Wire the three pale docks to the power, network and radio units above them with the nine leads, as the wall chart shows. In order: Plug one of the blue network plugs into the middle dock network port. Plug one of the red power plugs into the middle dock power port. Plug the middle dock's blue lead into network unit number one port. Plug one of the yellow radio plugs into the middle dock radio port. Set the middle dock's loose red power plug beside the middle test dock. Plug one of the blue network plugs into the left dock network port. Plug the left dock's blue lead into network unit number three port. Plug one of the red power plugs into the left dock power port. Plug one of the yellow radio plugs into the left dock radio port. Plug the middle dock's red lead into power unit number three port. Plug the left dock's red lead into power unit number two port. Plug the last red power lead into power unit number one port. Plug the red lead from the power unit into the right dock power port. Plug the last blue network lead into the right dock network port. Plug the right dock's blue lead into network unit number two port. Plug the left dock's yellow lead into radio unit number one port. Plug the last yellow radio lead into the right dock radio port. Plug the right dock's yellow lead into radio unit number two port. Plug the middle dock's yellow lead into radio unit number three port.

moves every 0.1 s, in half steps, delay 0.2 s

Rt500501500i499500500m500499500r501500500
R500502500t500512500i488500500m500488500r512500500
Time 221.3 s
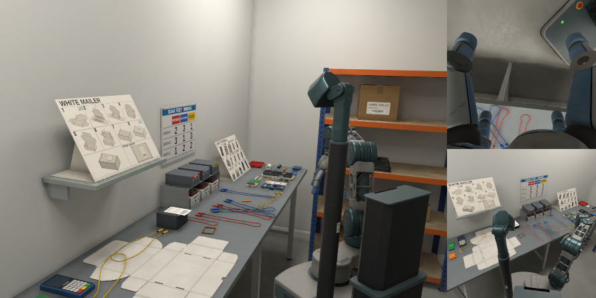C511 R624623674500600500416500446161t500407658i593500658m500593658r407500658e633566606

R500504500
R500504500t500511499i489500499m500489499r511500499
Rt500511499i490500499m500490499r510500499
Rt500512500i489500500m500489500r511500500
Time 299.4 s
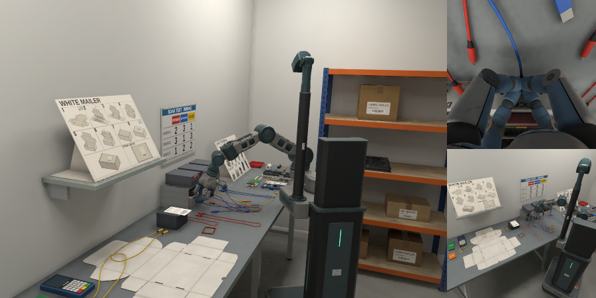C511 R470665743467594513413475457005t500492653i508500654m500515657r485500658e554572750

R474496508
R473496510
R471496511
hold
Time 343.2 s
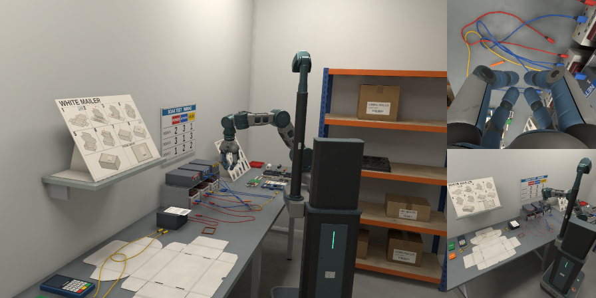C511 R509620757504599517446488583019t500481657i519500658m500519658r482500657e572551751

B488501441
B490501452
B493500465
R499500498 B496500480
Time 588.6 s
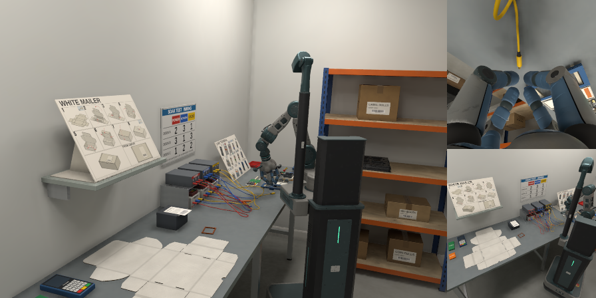C511 R576657811529594518518476595018t500482658i518500658m500518658r481500658e601541785

hold
R494518495494498512500
R490538490488498521500e518506519
R491548487484498526500e523512525
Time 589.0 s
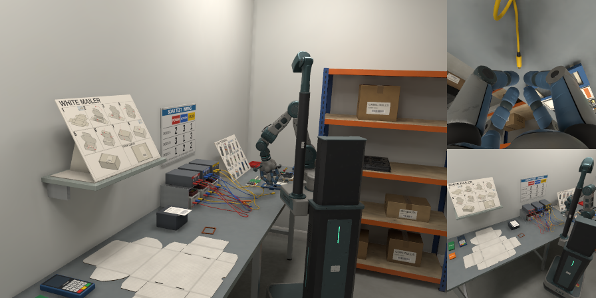C511 R575657810528594518518477596018t500482657i518500658m500518658r481500658e601541785

R490550485482498527500e521514527
R489542488485498520500e509516523
R494532495491498511500e502514516
R499526498e493512510
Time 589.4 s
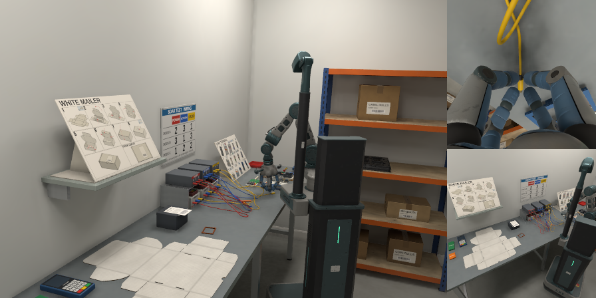C511 R573667807511599508520490598018t500482658i518500658m500518658r482500658e604543790

R500522500
R500514500500500503500
hold
hold
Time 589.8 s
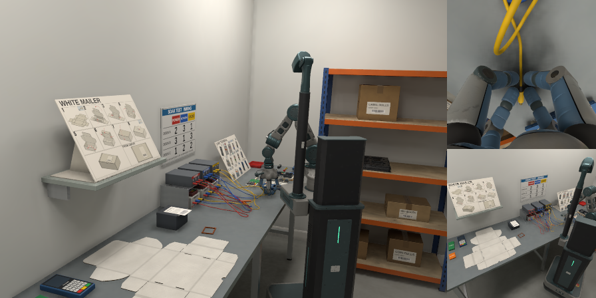C511 R572672807508600505519493598017t500482657i517500657m500518658r482500658e602545792

R500504500
Rt500499501i502500501
R500500500
R500496500t500504501i496500501m500495500r506500500
R500496500t500505500
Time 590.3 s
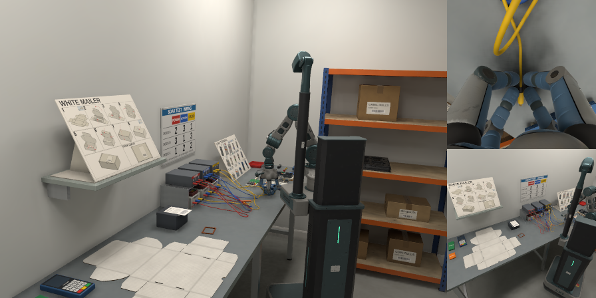C511 R572672807507600505519494598017t500483657i517500657m500518658r482500658e603545793

Rt500506500i494500500m500495500r506500500
Rt500506500i494500500m500495500r506500500
Rt500506500i494500500m500495500r506500500
Rt500507499i493500499m500494500r507500499
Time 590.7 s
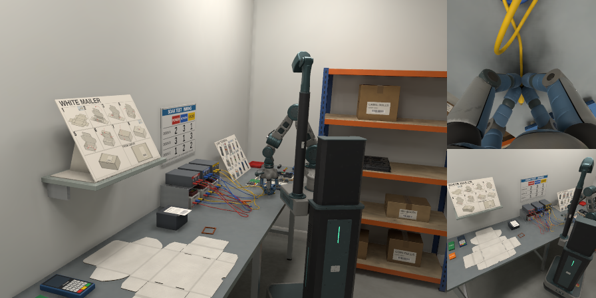C511 R572672807507600505519494598007t500488658i513500658m500513658r487500658e603545792

Rt500508498i491500498m500493499r508500498
Rt500510498i490500498m500492499r509500498
Ri490500497m500491498r509500498
Rt500514493i482500491m500484492r517500492
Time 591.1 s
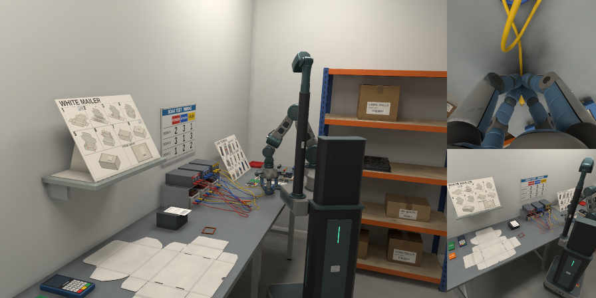C511 R572672807507600505519494598002t500489660i512500660m500511659r489500660e603545792

Rt500530481i460500471m500462473r539500472
Rt500541467i445500447m500449449r553500448
Rt500544462i443500439m500446441r556500439
Rt500543463r555500440
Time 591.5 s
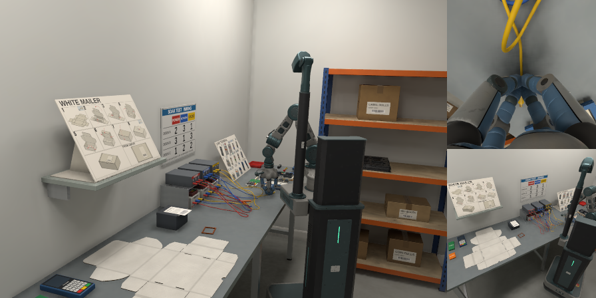C511 R572672807507600505519494598000t500491660i510500661m500508660r491500660e603545792

Rt500539469i447500449m500450451r552500449
Rt500535474i451500457m500454459r548500457
Rt500538469i448500450m500450452r551500450
Rt500541465i445500443m500447445r554500443
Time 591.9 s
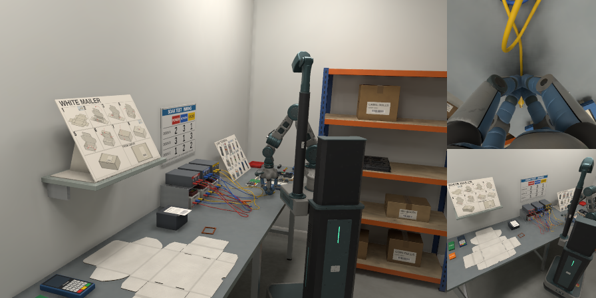C511 R572672807507600505519494598000t500492660i509500660m500508660r491500660e603545792

Rt500543464i444500440m500446442r556500440
Rt500540468i446500447m500449449r553500447
Rt500542464i444500440m500446442r556500440
R500498500
R500486500
R499472498t500539469i447500449m500450451r552500449
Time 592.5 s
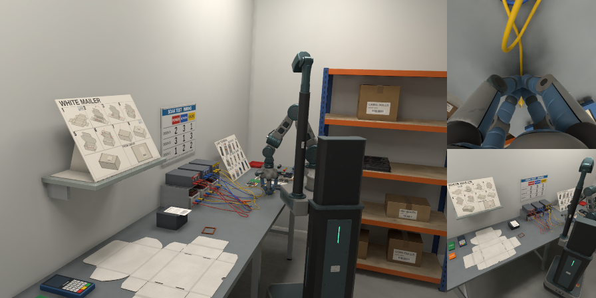C511 R572672807507600505519494598000t500492660i509500660m500508660r491500660e603545792

R496466498t500537472i450500454m500452456r550500454
R496468498t500540468i446500447m500449449r553500447
R497480500t500542464i444500440m500446442r556500440
hold
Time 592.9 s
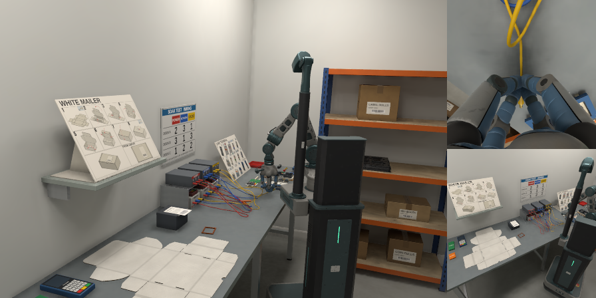C511 R572666807507600505519494598000t500492660i509500660m500508660r491500661e607543791

hold
hold
hold
hold
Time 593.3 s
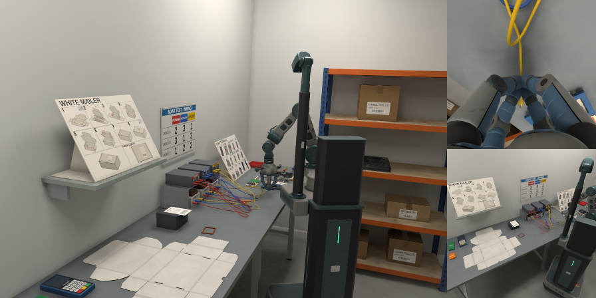C511 R571664807507600505519494598000t500492660i509500660m500508660r491500660e609542790

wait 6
R521494495500496500500
R542488490500494500500e547494491
R558482486500490500500e567492487
R564478484500486500500e579492483
R558464481499480498500e589488477
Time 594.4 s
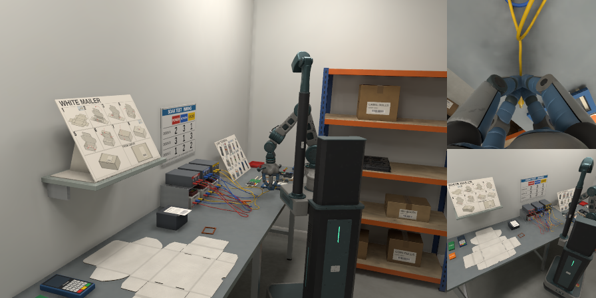C511 R575663806507600505517494598000t500492660i509500660m500508660r491500660e614541789

R545450480499474498500e589490474
R526440482500470500500e579492473
R511436480499466498500
R502432482499466498500
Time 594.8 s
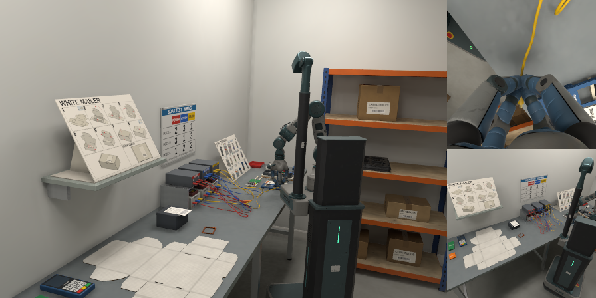C511 R587656802506600506502494600000t500492660i509500660m500508660r491500660e632539785

R497432482499466498500
R496434483500466497500
R492436486500466497500
R489436488502466499500
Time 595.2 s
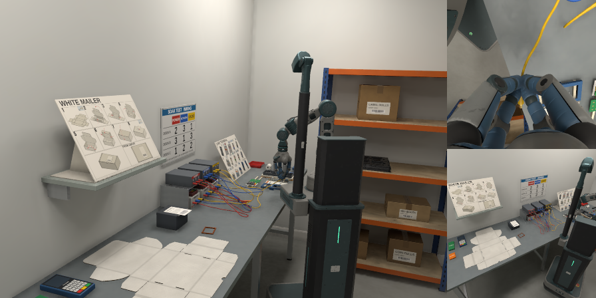C511 R589642798504600508478494597000t500492660i509500660m500508660r491500660e646538781

R488438489502466499500
R484440492503464498500
R481442494503466498500
R481442494503466498500t500542464
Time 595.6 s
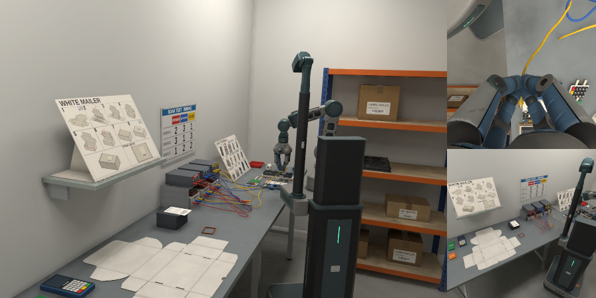C511 R587628795502600510454492588000t500492660i509500660m500508660r491500660e652538781

R481444494504466499500
R477444495504466499500
R476444497506466498500
R478446496506466498500
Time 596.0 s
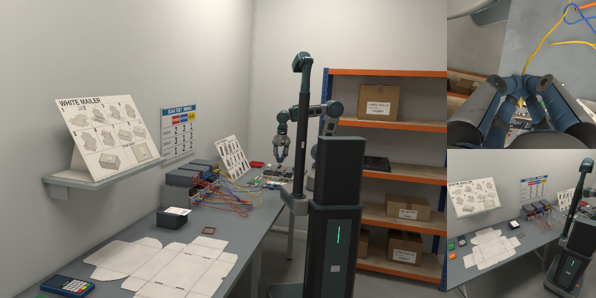C511 R583615794500599512433491573000t500492660i509500660m500508660r491500660e653538783

R479448495506468498500
R480456497504472499500
R483466497504478499500
R492482499503488500500
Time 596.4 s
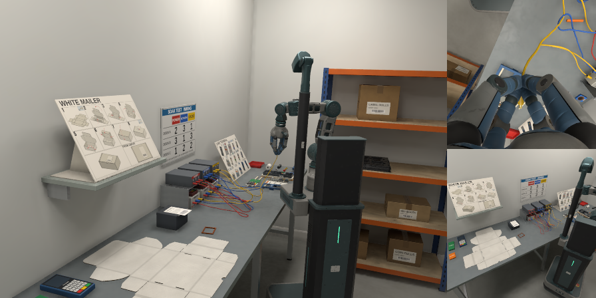C511 R579603793497599515417489554000t500493660i509500660m500508660r491500660e648538786

hold
R501502502502500499500
hold
hold
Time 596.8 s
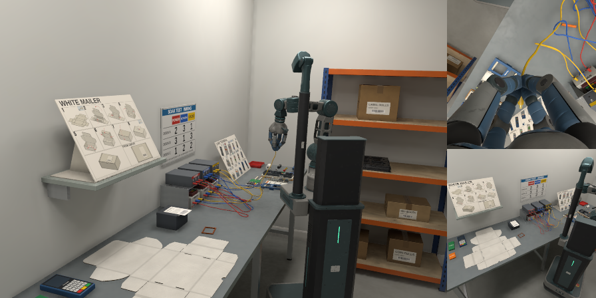C511 R576598793494599516412488545000t500493660i509500660m500508660r491500660e644538785

hold
hold
hold
hold
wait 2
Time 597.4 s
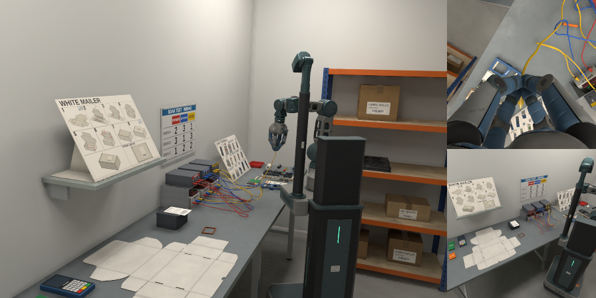C511 R576599793495598517412488545000t500493660i509500660m500508660r491500660e644538785

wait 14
R483498504504486502500
R468496510507472503500
R460496513507466503500
R460496513507466503500
R459498512506466505500
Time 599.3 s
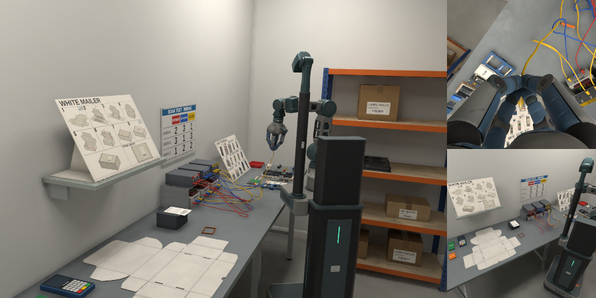C511 R572598794492598519407486533000t500493660i509500660m500508660r491500660e643538785

R458500513506466505500
R454502515506466505500
R451504517505466507500
R447508518505466507500
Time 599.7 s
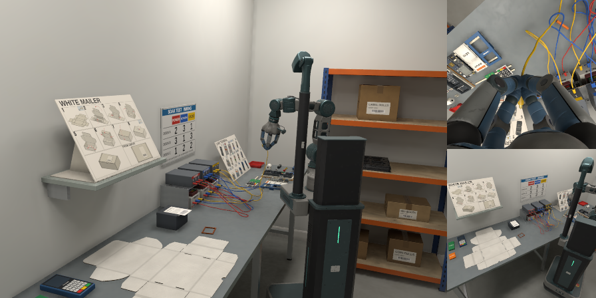C511 R563598797484597520402483508000t500493660i509500660m500508660r491500660e641538784

R443512520505466507500
R433520523503466508500
R425530529502466506500
R417540532501468504500
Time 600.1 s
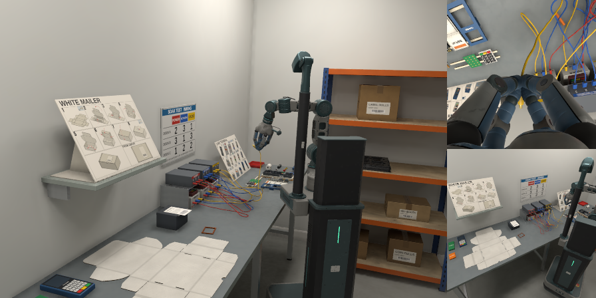C511 R550600801476595518404479482000t500493660i509500660m500508660r491500660e637538784

R414546531498472501500
R420548529497480495500
R429548528495486489500
R434548525494490485500
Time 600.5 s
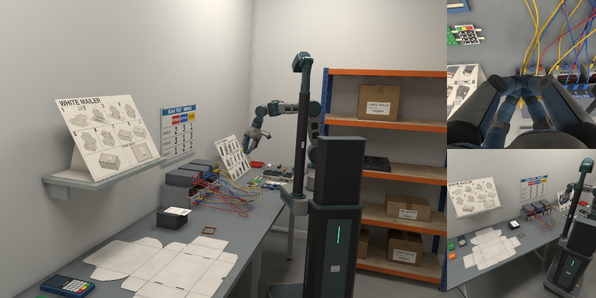C511 R533609807473595512410479462000t500493660i509500660m500508660r491500660e624539785

R437550522493494483500
R442552522492496479500
R443554520492498474500
R443554520492500474500
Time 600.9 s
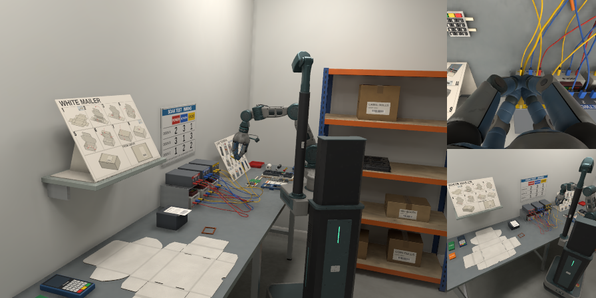C511 R520620812484599506411488457000t500493660i509500660m500508660r491500660e602544790

R445552519491502477500
R456546517493502483500
R463540514497500490500
R473532510
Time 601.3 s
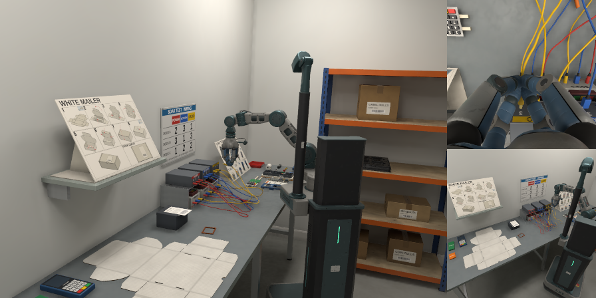C511 R508631816503600498410502457000t500493660i509500660m500508660r491500660e577555796

R480526507
R489514505500500500500
hold
hold
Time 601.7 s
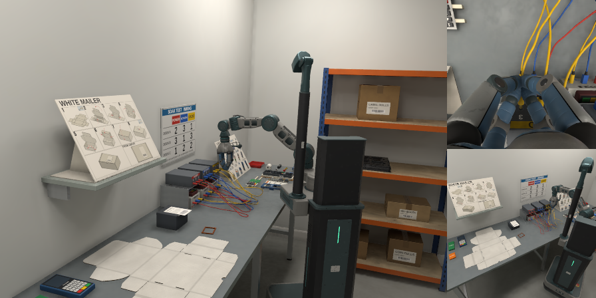C511 R503637818507600498410505457000t500493660i509500660m500508660r491500660e567562797

hold
hold
hold
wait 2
R500500500
